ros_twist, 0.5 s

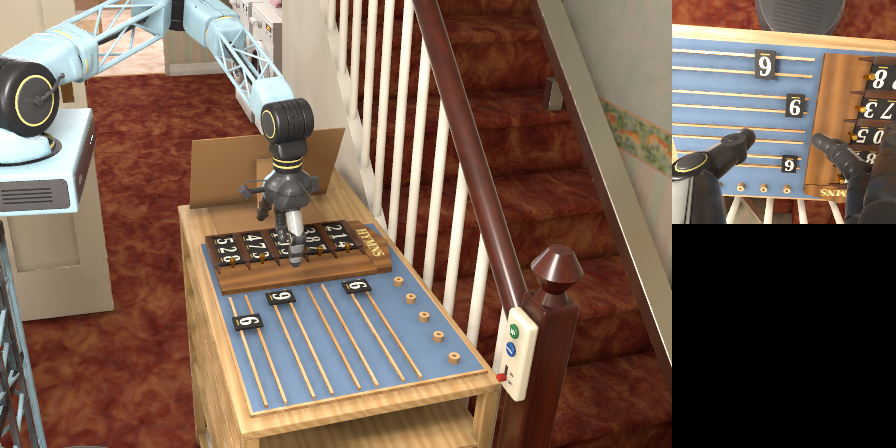R 569 -5 168, 1 0 -100, -13 99 0, 75, tips 0 -51 176, 30 125 157, 0 48 178, -30 124 158. Camera 387 -1372 936, 18 87 -46, 98 -19 3

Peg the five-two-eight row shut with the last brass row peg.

finished: true
